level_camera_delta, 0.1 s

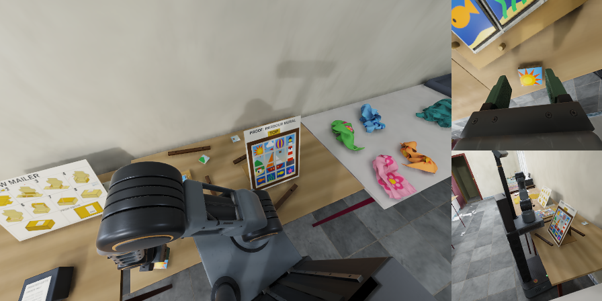R -262 701 31, 0 100 1, 100 0 6, 62. Base. Camera 753, 0 80 60, 100 0 0

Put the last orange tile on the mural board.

R504506481499505500500 B500500500
